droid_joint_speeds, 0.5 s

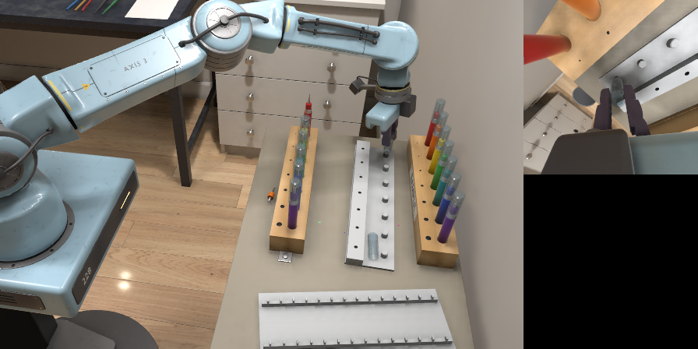R joints -47 76 -54 42 23 85 17, 691 356 56, 14 -7 -99, -46 -89 0, 17. Torso joints 506. Camera 546 -500 684, -11 74 -67, 99 15 1

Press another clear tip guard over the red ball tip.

[-0.18, -0.35, -0.03, 0.31, -0.19, 0.13, -0.11, 1.00, 0.000]
